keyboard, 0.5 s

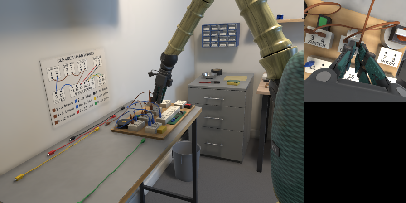R 4 408 1287, -30 95 9, 46 6 89, 11. Camera 499, -2 31 95, 100 6 0

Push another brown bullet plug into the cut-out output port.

> f9 s1 i1 l1 x11
